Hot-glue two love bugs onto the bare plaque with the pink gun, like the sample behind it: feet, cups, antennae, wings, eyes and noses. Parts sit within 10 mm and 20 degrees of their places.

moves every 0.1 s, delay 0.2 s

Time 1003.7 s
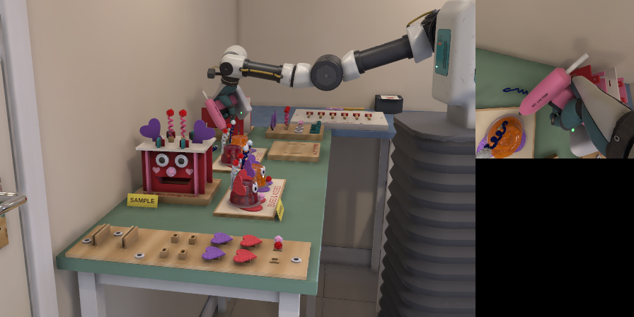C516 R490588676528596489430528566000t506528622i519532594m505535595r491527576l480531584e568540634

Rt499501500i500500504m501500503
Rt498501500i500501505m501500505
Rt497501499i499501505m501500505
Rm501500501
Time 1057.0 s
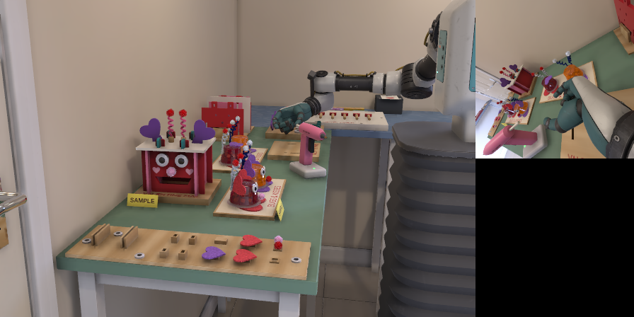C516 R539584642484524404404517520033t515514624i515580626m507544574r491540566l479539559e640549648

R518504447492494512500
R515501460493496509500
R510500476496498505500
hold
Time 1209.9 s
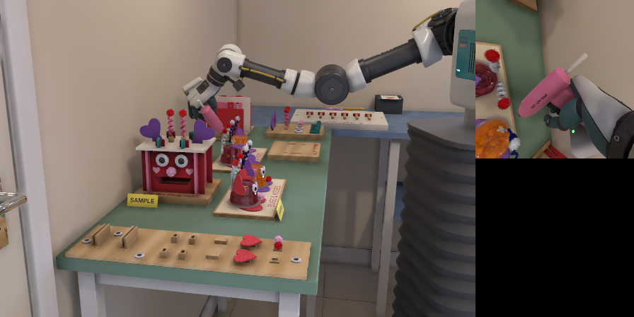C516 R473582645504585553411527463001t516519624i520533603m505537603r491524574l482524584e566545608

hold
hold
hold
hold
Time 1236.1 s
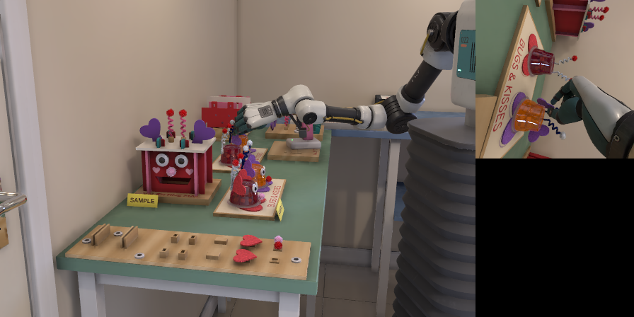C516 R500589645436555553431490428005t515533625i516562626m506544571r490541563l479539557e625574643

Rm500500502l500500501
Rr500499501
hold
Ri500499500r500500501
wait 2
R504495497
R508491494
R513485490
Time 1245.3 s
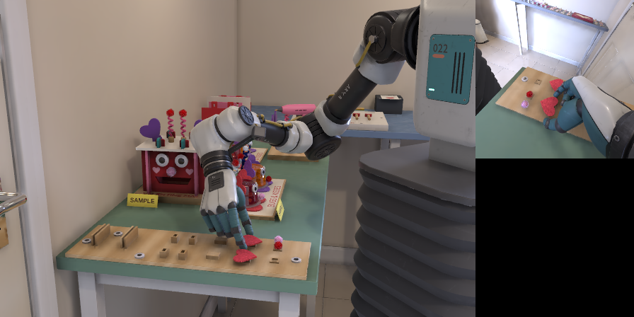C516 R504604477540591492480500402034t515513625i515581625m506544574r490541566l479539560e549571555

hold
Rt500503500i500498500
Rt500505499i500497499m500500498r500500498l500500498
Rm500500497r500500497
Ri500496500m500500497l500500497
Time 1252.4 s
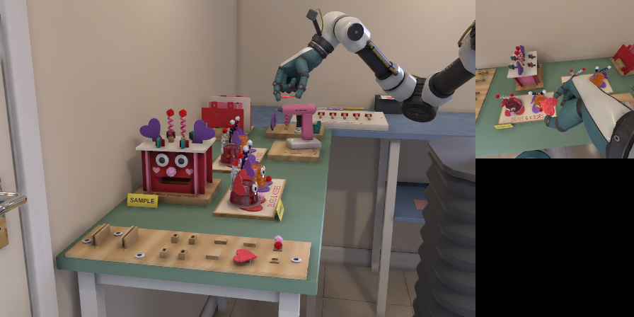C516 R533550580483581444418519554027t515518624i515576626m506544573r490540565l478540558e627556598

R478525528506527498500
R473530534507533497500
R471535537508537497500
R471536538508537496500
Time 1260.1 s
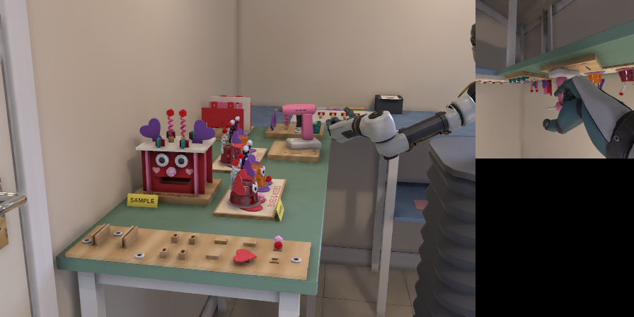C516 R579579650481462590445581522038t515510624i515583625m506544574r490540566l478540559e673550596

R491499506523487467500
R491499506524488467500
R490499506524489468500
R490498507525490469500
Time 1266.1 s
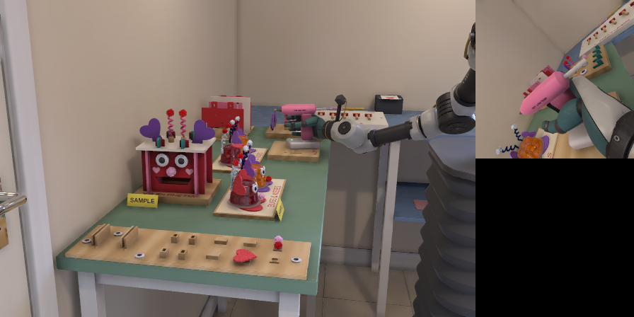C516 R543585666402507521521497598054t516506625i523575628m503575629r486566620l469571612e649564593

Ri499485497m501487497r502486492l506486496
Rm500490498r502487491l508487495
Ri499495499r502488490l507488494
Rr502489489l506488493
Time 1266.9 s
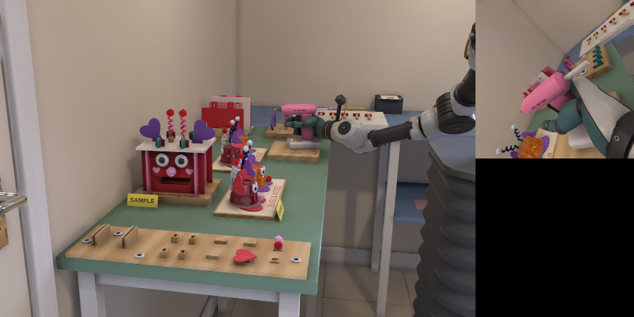C516 R543585666402507521521497598032t516507625i521554626m504554626r491532597l480536600e649564593

Rt501513499i500495496m501493493r501493487
Rt500509501r501497490
Rt499503501i499496497m500497495r500499492
Rt498497501i499495496m500498495r500500493
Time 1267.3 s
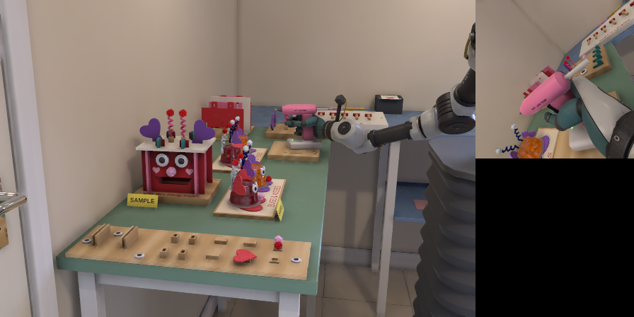C516 R543585666402507521521497598003t518525624i521545620m505541615r492525582l481533598e649564593

Rt496487501i499496496m500498495r500500492l502500499
Rt496481500i500497496m500498495r500500492
R500498499t496477498i500497496m500499494r500500492l502500499
Rt497482498i500497496m500499495
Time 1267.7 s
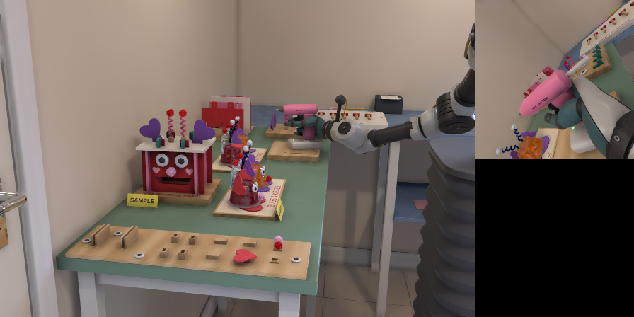C516 R543585666402507521521496598006t515518626i520540615m505538609r492525576l481533597e649564593

hold
hold
hold
R500485498t503523500i500498495
R500473498499500501500
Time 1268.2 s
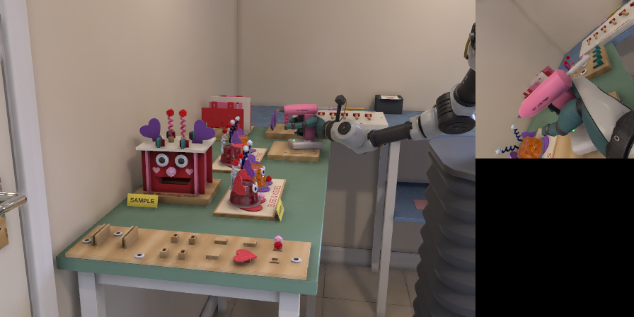C516 R543585666402507521521496598025t512497624i520537611m505537603r492524575l482533596e649564593

R499467497495501505500t503518500i500498496
R499472496490503510500i500498496
R499480494483505517500
R499484493478507522500
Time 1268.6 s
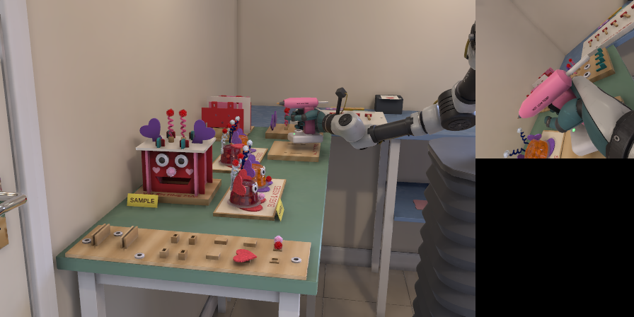C516 R543577666402504521521501598002t515519624i520535606m505537603r492524574l482533596e651561595

R499490493473508525500
R499492494472509526500
R499496495471510526500
R499497496471510526500
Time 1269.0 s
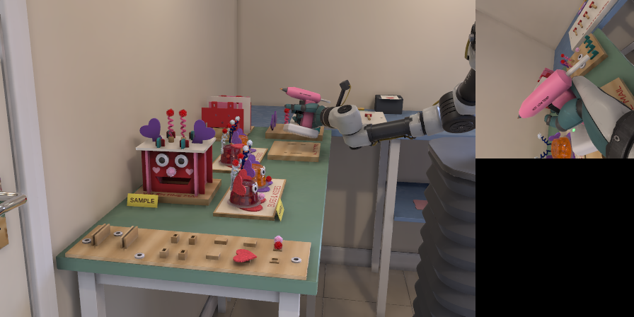C516 R543572664405487530525531592000t515520625i520533603m505537603r492524574l482533596e651563593

R497499496471510526500
R497499497472510526500
R495499497473511526500
R495499498473512526500
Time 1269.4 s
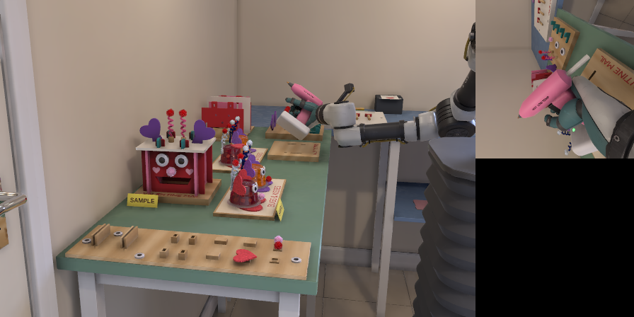C516 R543571664420470552516574566001t515520625i520533603m505537603r492524574l482533596e646569589

R493497498474513526500
R493497498474514526500
R492495497475515527500
R492494497476516528500
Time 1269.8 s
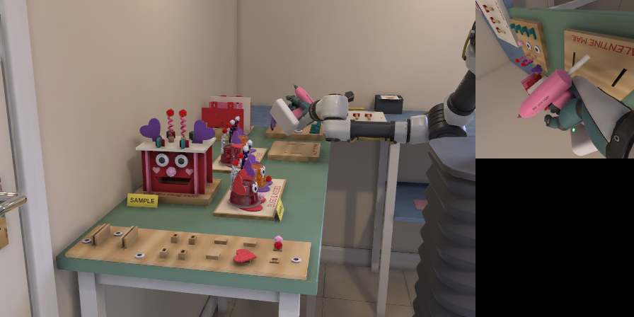C516 R542571664438468572497592539001t515519625i520533603m505537603r492524574l482533596e640571586

R491493496477517528500
R491493496477518528500
R490493494478518528500
R490493494478519528500
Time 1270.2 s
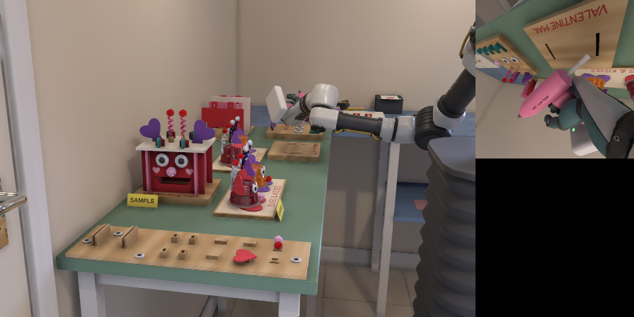C516 R539571664466476591468594512001t515519625i520533603m505537603r492524574l482533596e630573583

R490493492479519528500
R489492491479520527500
R489493489480519526500
R488493489482519524500
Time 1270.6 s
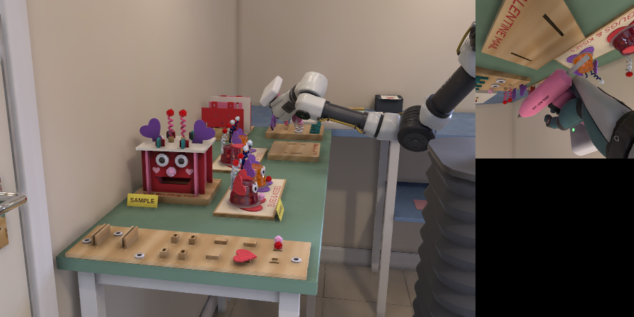C516 R536570663495497600437578499001t515519625i520533603m505537603r492524574l482533596e618572581

R491494490486515519500
R494495492490511513500
R497497495494505507500
hold
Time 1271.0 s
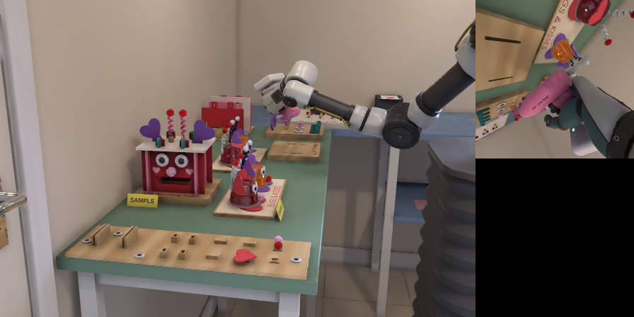C516 R532569659517524596415553502001t515519625i520533603m505537603r492524574l482533596e607569578

R501497498500500501500
hold
hold
B502502496
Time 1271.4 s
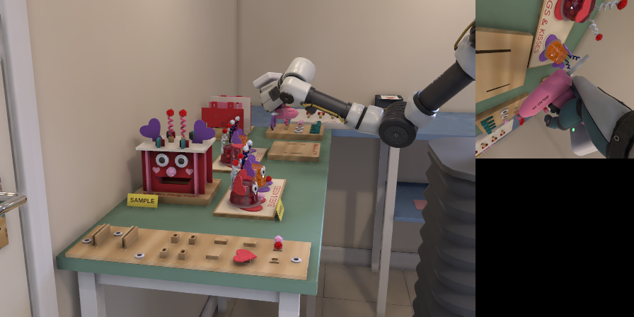C516 R532569658518528594413550502001t515519625i520533603m505537603r492524574l482533596e607569578

B507508484
B514516466
B522523450
B527528438
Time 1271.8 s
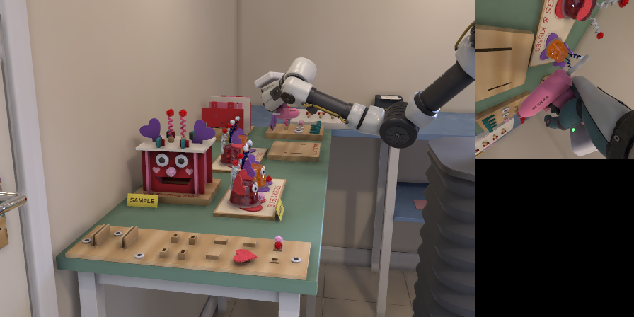C516 R536569660521528594413549505001t515519625i520533603m505537603r492524574l482533596e608569576

B530531432
B531532430
R501499501 B529530434
B524525445
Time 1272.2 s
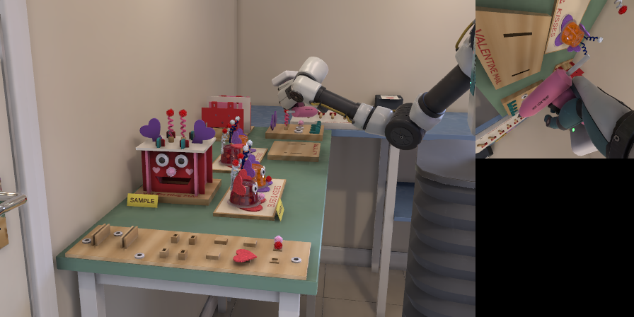C516 R551569664535527590415549518001t515519625i520533603m505537603r492524574l482533596e610569573

B518519458
B510511476
hold
hold
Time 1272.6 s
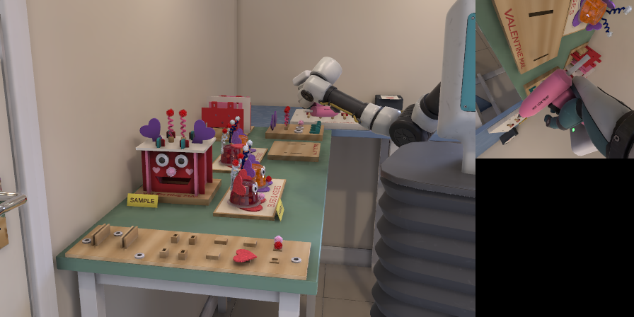C516 R569569668549527583419549531001t515519625i520533603m505537603r492524574l482533596e613569568

hold
hold
hold
hold
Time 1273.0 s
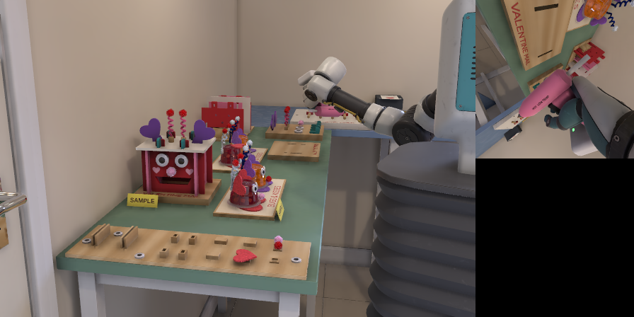C516 R572569669550528582419549533001t515519625i520533603m505537603r492524574l482533596e613569567

hold
hold
hold
R494500496497506506500
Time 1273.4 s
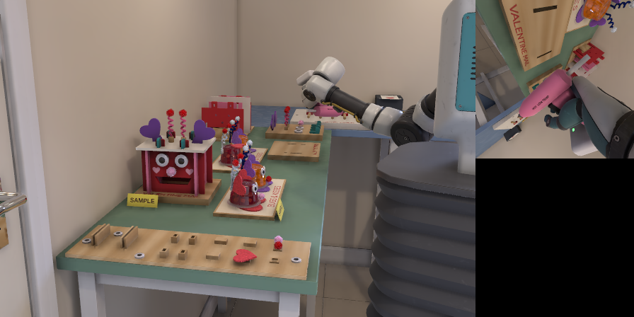C516 R570569668550527582419549533001t515519625i520533603m505537603r492524574l482533596e613569567

R485503493495513512500
R473506489492520520500
R466507486490525524500
R462506485489528527500
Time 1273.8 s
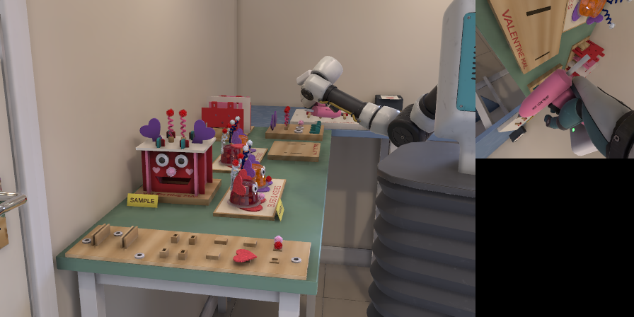C516 R569570668554534577419545537001t515519625i520533603m505537603r492524574l482533596e609568567

R462506484488529528500
R464508485488529528500
R466509486489528528500
R468510487489528528500
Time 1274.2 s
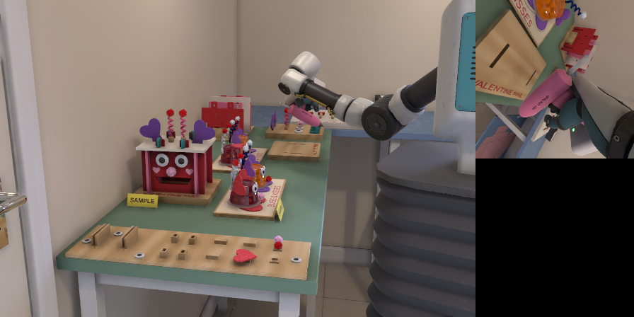C516 R554576661560566546426523563001t515519625i520533603m505537603r492524574l482533596e589558566

R469510487489529528500
R470510487488529528500
R470510486488529527500
R469510485488529528500
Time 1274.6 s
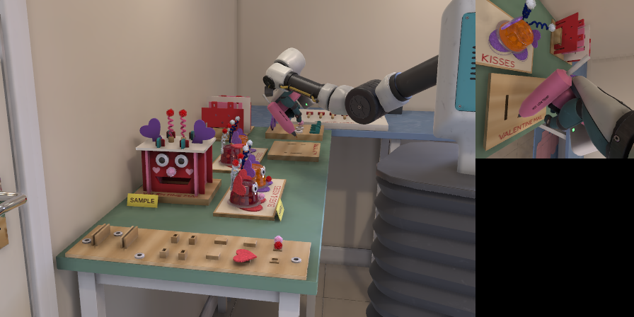C516 R541582655543589514448511585001t515519625i520533603m505537603r492524574l482533596e580548566

R469509484489529528500
R469510484489528528500
R469511484489528528500
R470512484489528527500
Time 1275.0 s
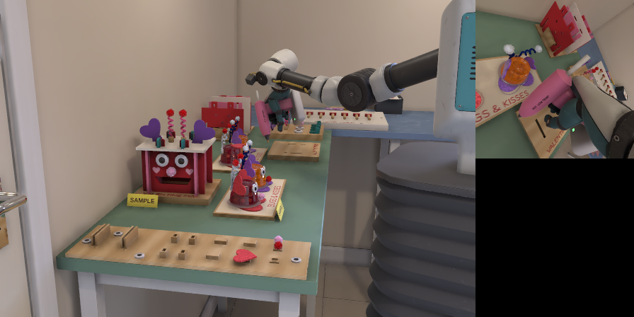C516 R529586650513599491475512596001t515519625i520533603m505537603r492524574l482533596e577544566

R474512484490526525500
R480509488492520519500
R488506491494514513500
R494500495497508507500
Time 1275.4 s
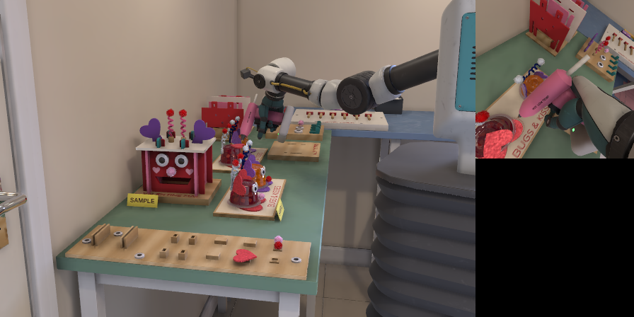C516 R515592643469593479507524597001t515519625i520533603m505537603r492524574l482533596e578548564

hold
hold
hold
hold
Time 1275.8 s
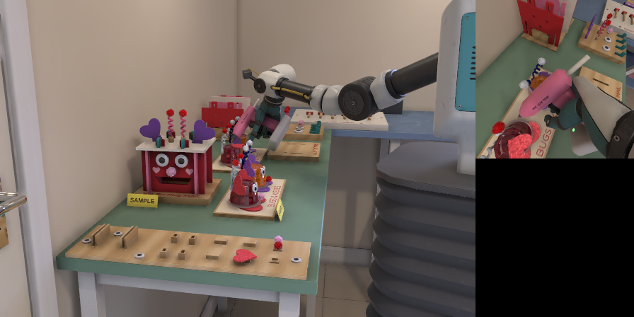C516 R512594642459589479514529595001t515519625i520533603m505537603r492524574l482533596e578549563

hold
hold
R502497498
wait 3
Ri500498495m500497493
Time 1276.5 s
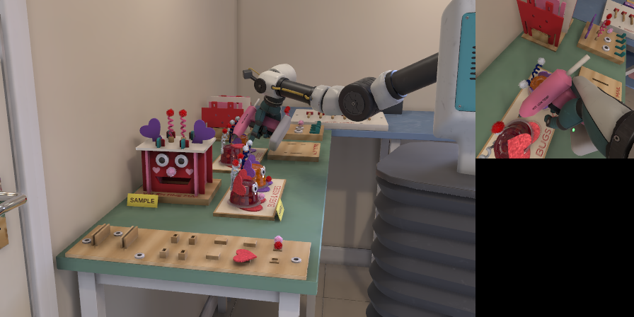C516 R512594642459589479514529595001t515519625i520533603m505537603r492524574l482533596e578550563

hold
Ri500499495
Ri500500496m501499497
Ri499500495m501499495
Ri498499494m501499494
hold
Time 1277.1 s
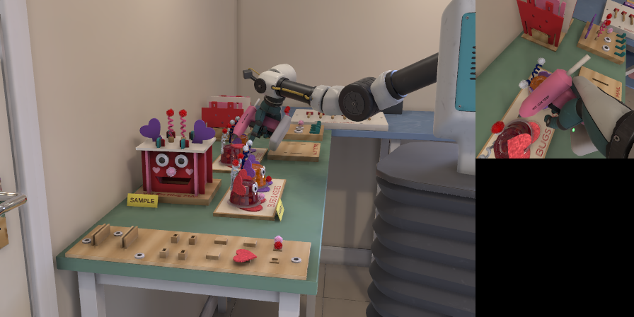C516 R512594642459589479514529595000t515519625i520532597m506535597r492524574l482533596e578550563

hold
hold
R499502496498499498500
R498508494497498496500
R497510492496498496500
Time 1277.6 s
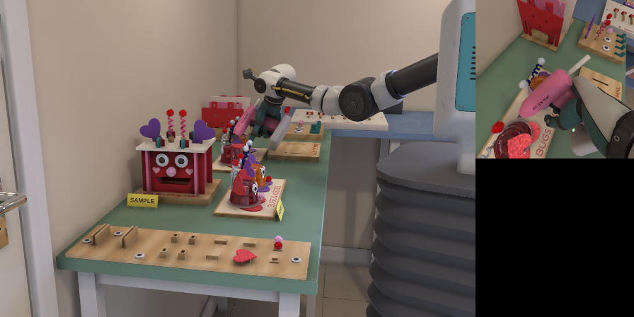C516 R512594642459589479514529595000t515520625i518532594m506535595r492524574l482533596e578550563

R498508491497499497500
R499503492498499498500
R501500493
hold
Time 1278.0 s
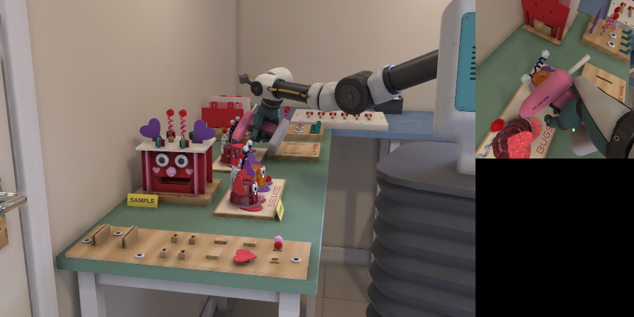C516 R511598640463589474513532594000t515520625i518532594m506535595r492524574l482533596e575545564

hold
hold
Ri501498493m500497491
Rm499494488
Ri500498494
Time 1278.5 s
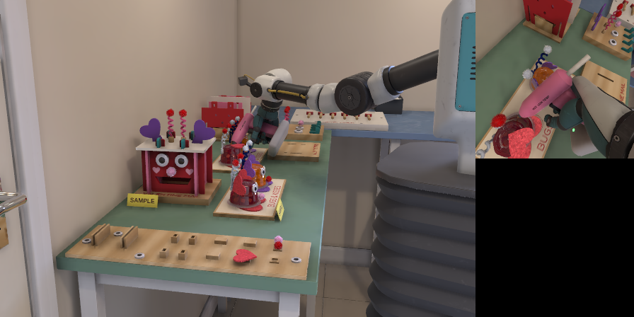C516 R511599639464590473513533593000t515520625i518532594m506535595r492524574l482533596e575546563

Rt500501500
Rt500502500i500499498
Rm500496493
Ri500499497
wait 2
R499497497
R495497496
R495494496
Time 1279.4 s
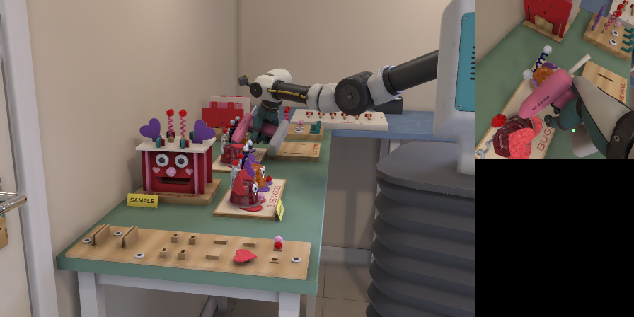C516 R511599639464590473513533593000t515520625i519531590m505533591r492524574l482533596e575546563

R498491496
R502489497
R503489497
R502490498
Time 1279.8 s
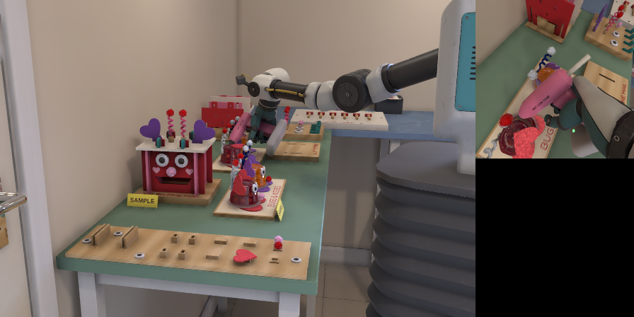C516 R509598638464590473513533593000t515520625i519531590m505533591r492524574l482533596e574545563

hold
hold
hold
Ri500501506m500503508
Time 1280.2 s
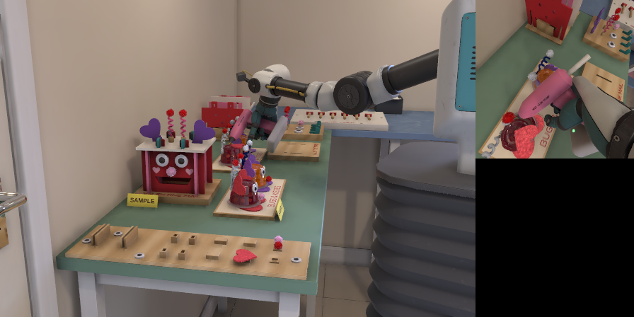C516 R510595638464590473513533593000t515520625i519531590m505533591r492524574l482533596e575545563

Rm500505510
Ri500502506m500508511
Ri500501505m500505508
Rm500500504
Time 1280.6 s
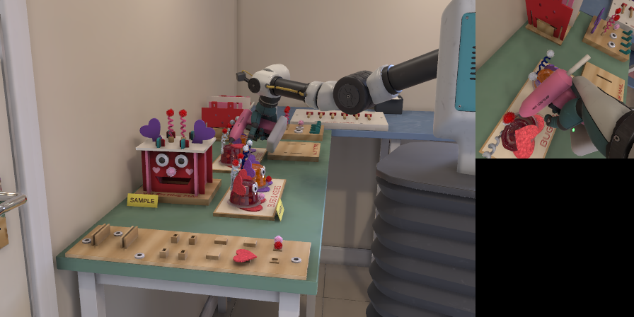C516 R510595638464590473513533593000t516520625i519533597m505537600r492524574l482533596e574545563

Ri500500503m500496499
Ri500499500
hold
Ri500499498m500499499
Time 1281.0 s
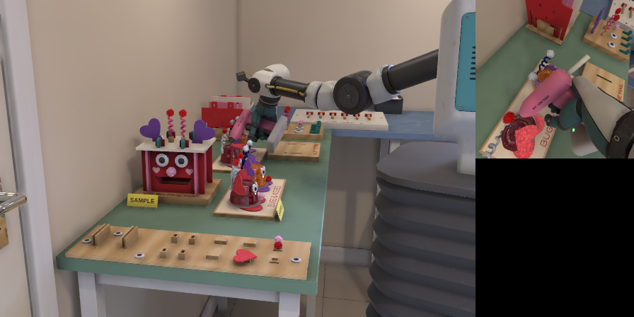C516 R510595638464590473513533593000t515521625i519534602m505538604r492524574l482533596e574545563

hold
Ri500500499
Rt499500500
hold
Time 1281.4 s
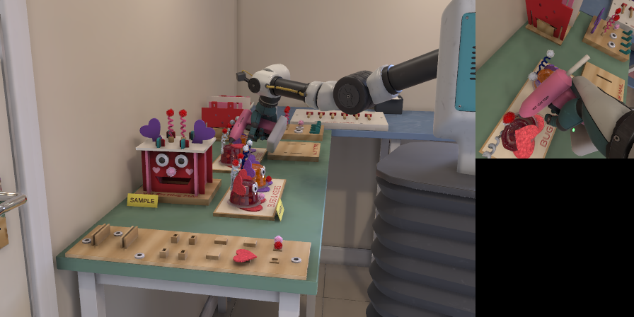C516 R510595638464590473513533593000t515521625i519532600m505536603r492524574l482533596e574545563

R505495501
R510492506t500501500
R514490505497497504500
R515490496493490511500
R514491488489483518500
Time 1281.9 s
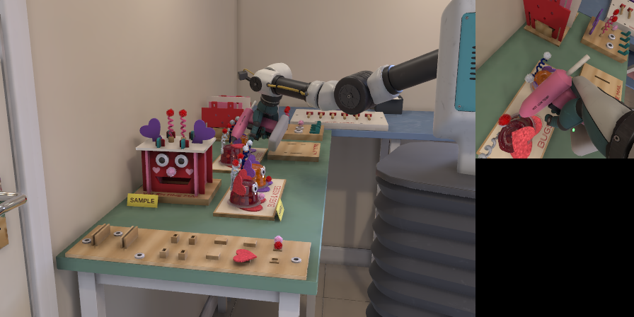C516 R512594640463589472512534593000t515521625i519533600m505536603r492524574l482533597e577546564

R515490479488478522500
R515488469490474524500
R517488459492472524500
R518488450493470526500
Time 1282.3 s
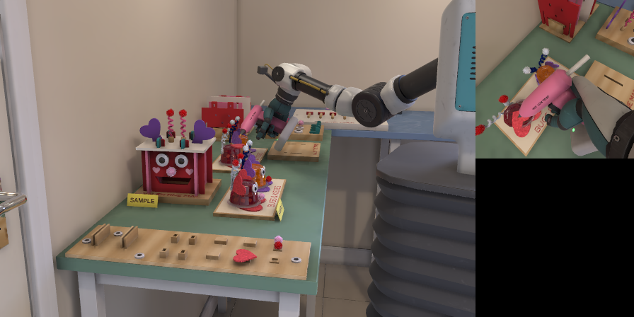C516 R516591634453575453484545588000t515521625i519533600m505536603r492524574l482533597e588554568

R521489442493469528500
R524490435493469531500
R526492434493473532500
R528494434492476533500
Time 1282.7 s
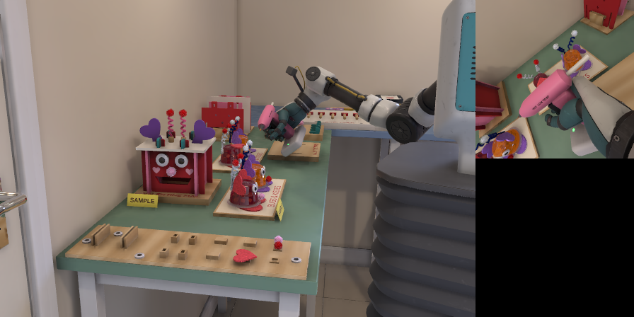C516 R523587614454554429438538569000t515521625i519533600m505536603r492524574l482533597e611565571

R530500439489481534500
R531507445486488535500
R529512455485494532500
R520514473489498521500
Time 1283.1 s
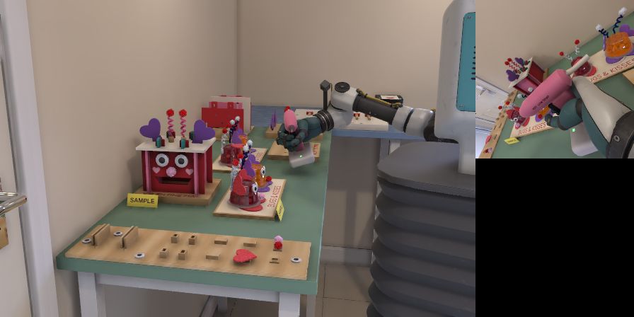C516 R534585590461526412411511543000t515521625i519533600m505536603r492524574l482533597e634568569

R509513488
R501508498
R499503499500500500500
hold
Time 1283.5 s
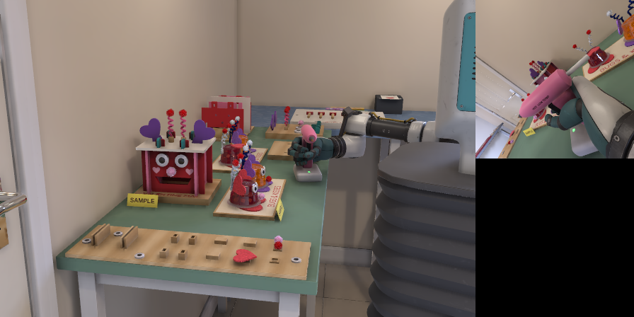C516 R541590581459505409409494540000t515521625i519533600m505536603r492524574l482533597e642572564

hold
Rr500500496
Rr500500497l501500500
R500501499499500500500t500499500r500501500l500501500
Rt500497500i500502501m500502501r499502501l499502501
Rt500495500i501504502m500504501r499503501l498504502
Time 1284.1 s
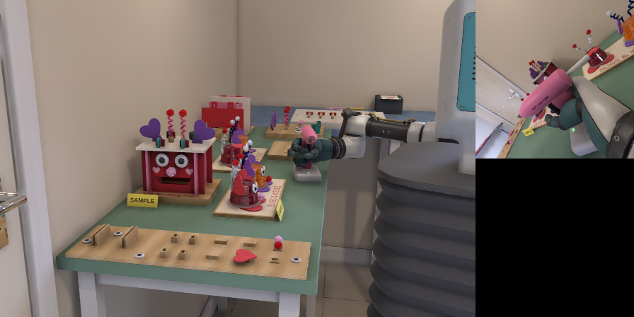C516 R541590581459506409409493540000t515521625i519533600m505536603r492524575l482533597e642572564

Rt500486500i502520515m499523512r498514519l496522509
Rt501474499i502533522m499538518r496553542l497541513
R505498511t500475499i501536519m499537517r496559539l497543510
R513494529t500490499i500532509m500524509r498540521l497529502
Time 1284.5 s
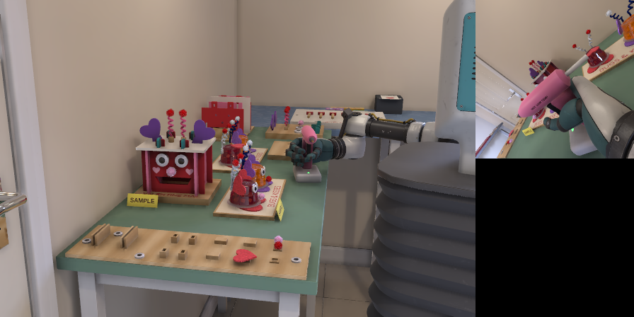C516 R541590581459506409409494540035t515505625i521552616m504558616r489541600l477557608e641572564

R521491546t500504500i500524503m500518504r500516504l498517497
R524490552t500509500i500516501m500512501r500510501l497511497
R519491540m500508500r500509501
R510493520i500504500m500504500r500507500
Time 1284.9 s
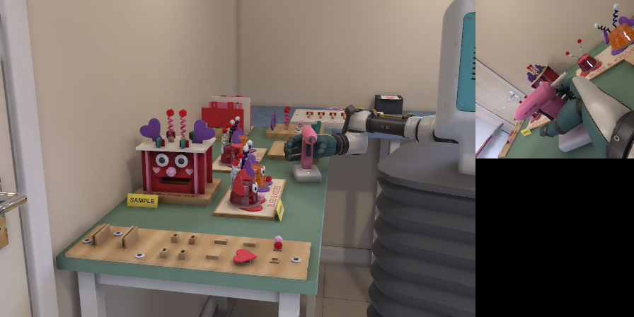C516 R547588596459505409409494541075t515499624i521588625m504588625r487585621l473590609e638566571

Rl500502499
hold
Rl500501500
hold
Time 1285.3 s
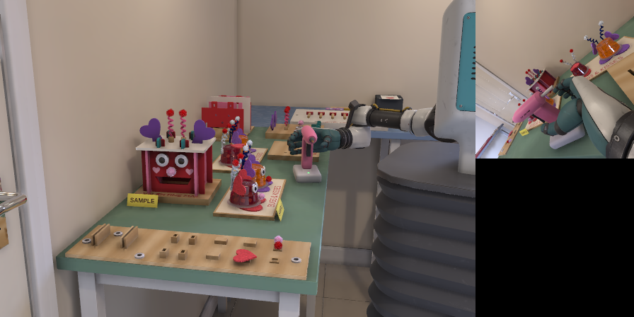C516 R549587601459505409409494540076t515501624i521592626m504592625r487592621l472593607e636564573

R500499499t500498500i499503500m500493499r500498500
Rt500494500i497507500m500477491r500479496l501490503
Rt500490500i495511499m501457470r501459481l505463499
Rt500489499i495510498m502462456r502454457l507446476
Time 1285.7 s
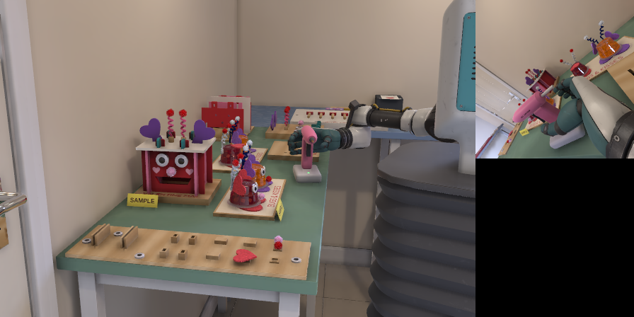C516 R550587601459505409409494540076t515500624i521594626m504587624r487590621l472594608e636564573

Rr503471454l505459453
Rm501494483r501490471l501484459
Rm500498493l499502479
Rm500500495r500500498l500502492
